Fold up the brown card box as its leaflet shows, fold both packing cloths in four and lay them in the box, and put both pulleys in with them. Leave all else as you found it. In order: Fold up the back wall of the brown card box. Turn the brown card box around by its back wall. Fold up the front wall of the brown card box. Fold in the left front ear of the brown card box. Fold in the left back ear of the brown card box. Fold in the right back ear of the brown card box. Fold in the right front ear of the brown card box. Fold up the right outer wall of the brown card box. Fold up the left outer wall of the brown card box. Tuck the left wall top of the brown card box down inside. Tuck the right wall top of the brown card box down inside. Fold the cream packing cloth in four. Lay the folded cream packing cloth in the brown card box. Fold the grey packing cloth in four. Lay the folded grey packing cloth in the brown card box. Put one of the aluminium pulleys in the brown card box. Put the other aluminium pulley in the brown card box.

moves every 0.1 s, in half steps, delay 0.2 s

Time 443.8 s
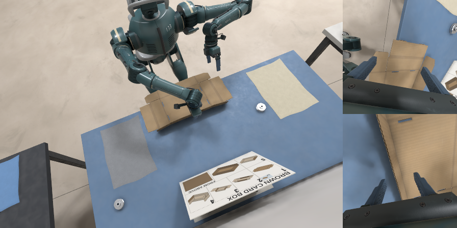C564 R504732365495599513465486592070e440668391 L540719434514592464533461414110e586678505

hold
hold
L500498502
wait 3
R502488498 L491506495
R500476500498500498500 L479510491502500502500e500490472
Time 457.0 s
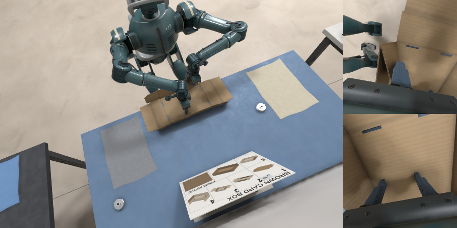C564 R492746381500600500465500594070e424660387 L508737416500600500535500406000e571679456

hold
L509502491
L520502483
L535502479
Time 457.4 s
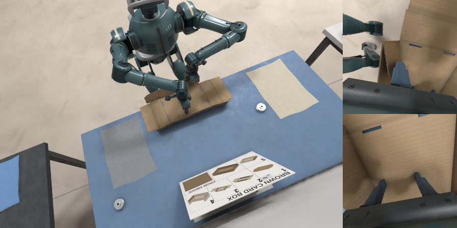C564 R492746381500600500465500594070e424660387 L508737415500600500535500406000e571679456

L548502479
L559502486
L566502495
L568500507e527496547
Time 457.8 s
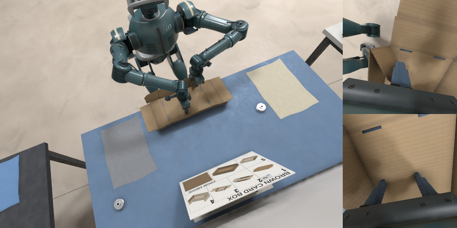C564 R492746381500600500465500594070e424660387 L517737412500600500535500406000e574680460

L566498511
L564494495
L561490476
L553482458
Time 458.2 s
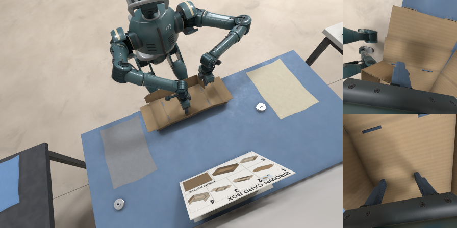C564 R492746381500600500465500594070e424660387 L532736412500600500535500406000e579680470

L544478450
L535476443
L530476439
L530474437e479484465
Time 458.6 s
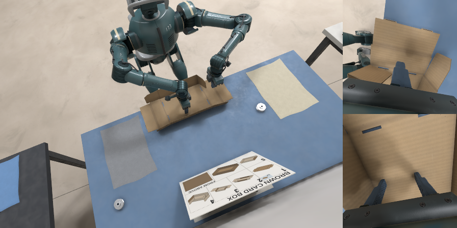C564 R492746381500600500465500594070e424660387 L540732404500600500535500406000e578679468

L530476437e477482463
L528484436
L527496434
L527502432
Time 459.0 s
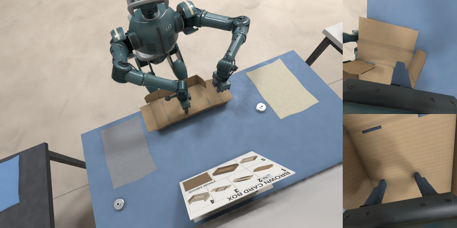C564 R492746381500600500465500594070e424659387 L546726389500600500535501406000e573676460

L527504432
L523512434
L518522441498500500500
L512536458
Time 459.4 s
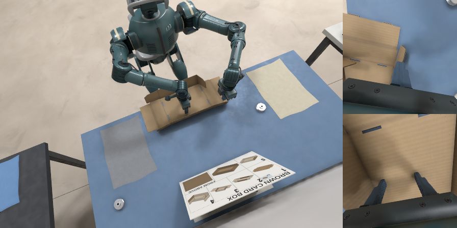C564 R492746381500600500465500594070e424659387 L551727377500600501535501406000e566677450

L507546477
L503544490e495512493
L499536494
hold
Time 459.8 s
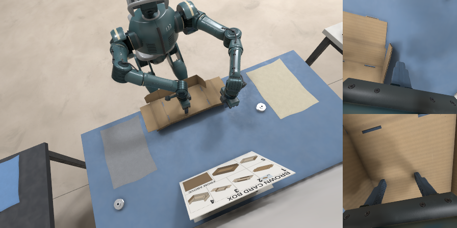C564 R492746381500600500465500594070e424659387 L553736372500600500535500406000e562681446

L502510500
hold
hold
L489502526
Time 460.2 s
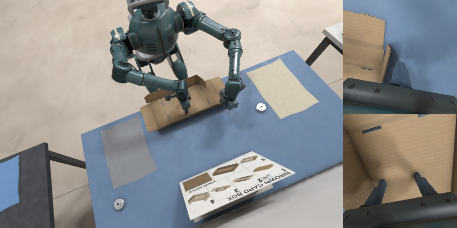C564 R492746381500600500465500594070e424660387 L553737372500600500535500406000e562681446

L479502553
L478502560
L479502551
L476502544
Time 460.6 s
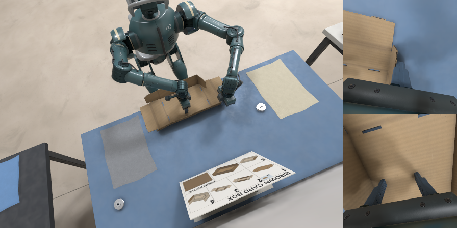C564 R492746381500600500465500594070e424660387 L549737381500600499535499406000e568681453

L469502541
L458502534
L451502525e500492500
L445504512
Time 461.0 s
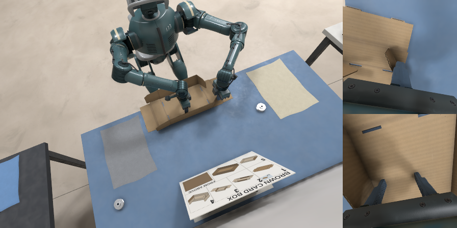C564 R492746381500600500465500594070e424660387 L543737389500600499535499406000e572681458

L443502500
L446504489
L453502480
L460502471
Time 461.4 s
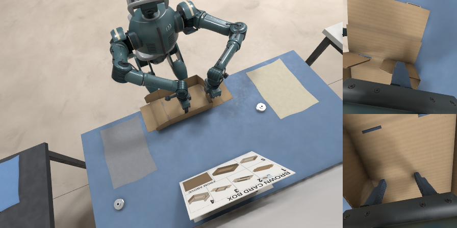C564 R492746381500600500465500594070e424659387 L530737389500600499535499406000e570680454

L465502466
L473502461
L478502461
L485502462
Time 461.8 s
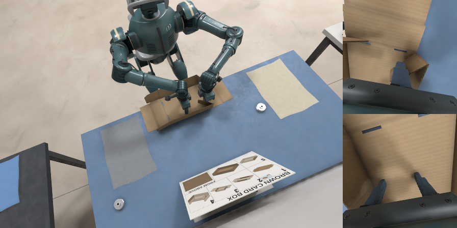C564 R492746381500600500465500594070e424659387 L524737384500600500535500406000e563681447

L491502467
L496502474
L500502484
L500502498
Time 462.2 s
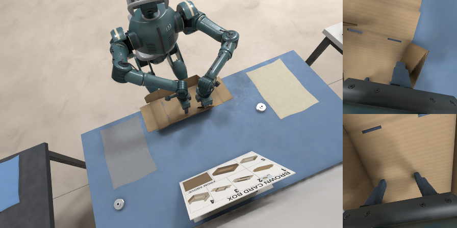C564 R492746381500600500465500594070e424659387 L521737377500600500535500406000e558681442

L502502514e511494509
L508504531e525494521
L518504544e537494533
L533504548
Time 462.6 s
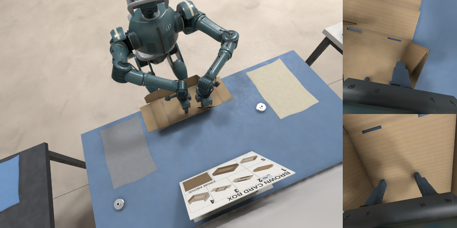C564 R492746381500600500465500594070e424659387 L522737381500600499535499406000e560680444

L543502547
L547502536
L550502524
L550502509
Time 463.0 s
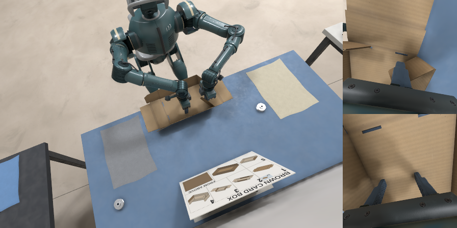C564 R492746381500600500465500594070e424659387 L529737390500600499535499406000e569680453

L545500502
L532480500
L516456502
L499440508e501466506
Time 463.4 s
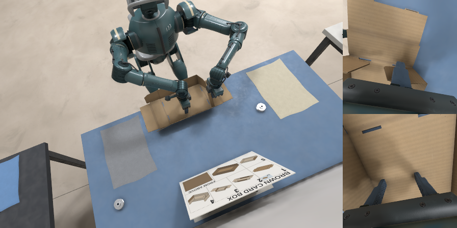C564 R492746381500600500465500594070e424659387 L538735391500600499535500406000e572680458

L490442514
L491466509502500500500
hold
hold
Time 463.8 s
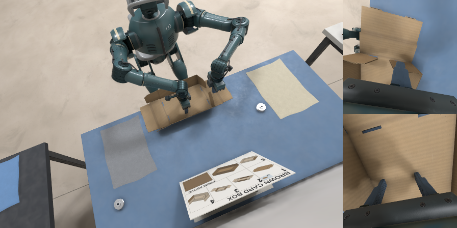C564 R492746381500600500465500594070e424659387 L537724394500600500535500406000e573675459

L500502498
L500500498
R500518500e506498499 L502492498e500490500
R500504500e506482499 L502480498e500476500
R500482500e504464499 L502462498e500460500
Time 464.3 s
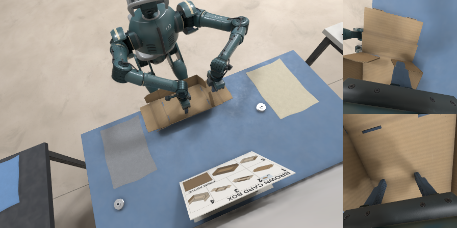C564 R492746381500600500465500594070e425659387 L537724394500600500535500406000e573674459

R500458500e500452500 L500450500e500452500
R500440500e498444502 L500442500e500448500
R500446500e498448502 L500448500e500450500
R500454500e500454500 L500456500e500456500
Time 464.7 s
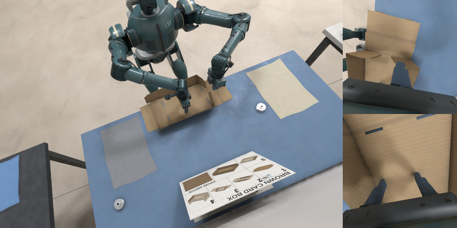C564 R492741382500600500465500594070e425650387 L537715393500600500535500406000e572665459

R500460500e500458500 L500460500e500456500
R500460500e500460500 L500460500e500458500
R500468500e502464500 L500468500e500464500
R500484500e504476497 L500484500e502476500
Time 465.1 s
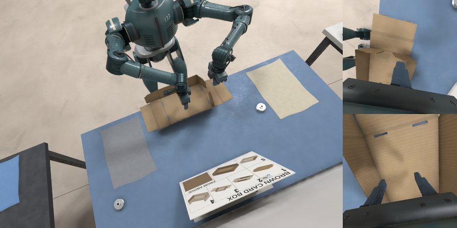C564 R492731382500600500465501594070e425641388 L537705393500600500535500406000e572655459

hold
hold
hold
hold
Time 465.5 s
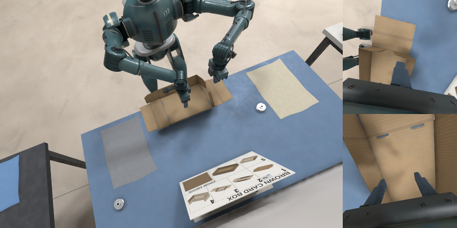C564 R492728382500600500465500594070e425638387 L537702393500600500535500406000e573652459

R495496493500500500460 L490506499500500500540
R488494484500500500460 L478514499500500500540
R478492473500500500460 L464524501500500500540
R471490466500500500460 L456530502500500500540
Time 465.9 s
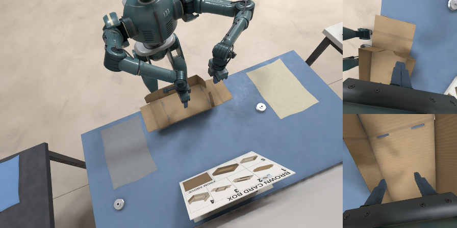C564 R491727381500600500465500594060e424637387 L536703393500600500535500406008e572653458

R468486458500498500460 L448536501500500500538
R466486456500498500463 L447536499
R466488454 L448536501
R464492454500500502500 L450536503
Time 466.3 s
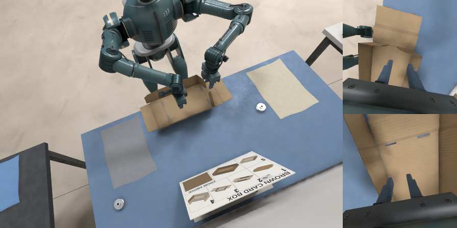C564 R484724372501600500464500593020e417637385 L525710393500600500535500406049e569656454

R465496450 L454540502
R467500450 L462544501e481514478
R467502452 L472552500
R467502452 L482556500
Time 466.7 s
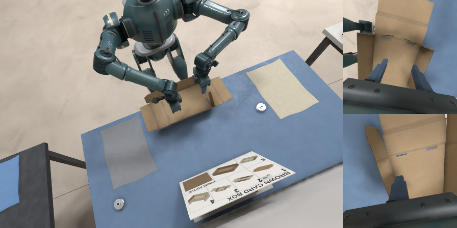C564 R478723363500600500464500593000e412639384 L516717394500600500535500406060e565659449

R467502450 L486562502
R467504450 L488562502
R467504450 L486562502
R469502450 L488556500
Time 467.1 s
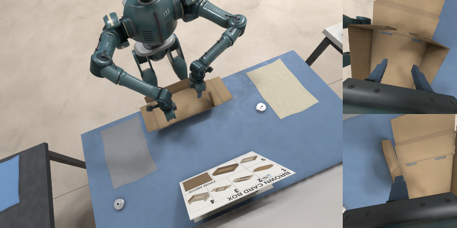C564 R470724351500600500464500593000e408642383 L512731394500600500535500406060e563665447

R469502452e483526494 L490546499
R469504454e487528494 L494534501e491512495
R476518455 L494532501
R487534463 L498530500
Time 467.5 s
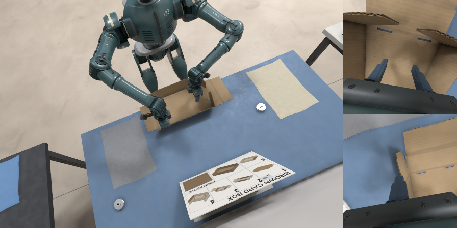C564 R465724342500600500464500593000e405646382 L510740394500600500535500406060e562670446

R497546478 L500528500
R499546490 L502524500
R500538498 L500518500
R502526500 L500514500
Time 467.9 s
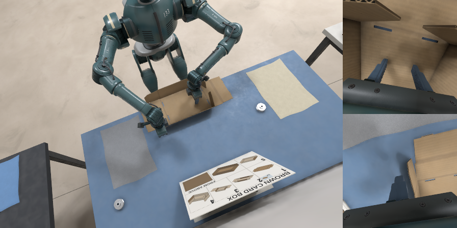C564 R462731336500600500464500593000e407653381 L509746394500600500535500406060e561673446

R502516500
hold
hold
R500500498
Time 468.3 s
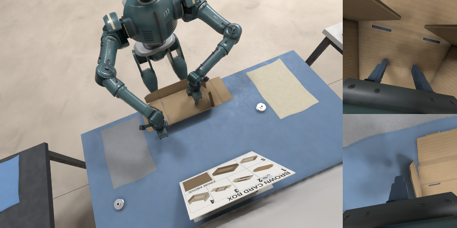C564 R462736336500600500464500593000e408655381 L509747394500600500535500406060e560673446

hold
hold
R502500498
R501500496
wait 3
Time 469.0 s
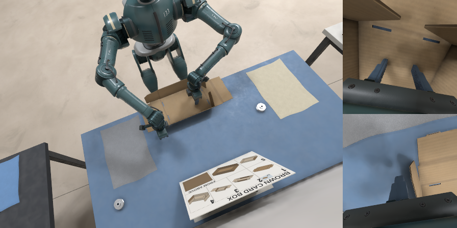C564 R462736336500600500464500593000e408655381 L509747394500600500535500406060e560673446

R488504534
R477506566502502500500
R475504568
R480504557e458486504
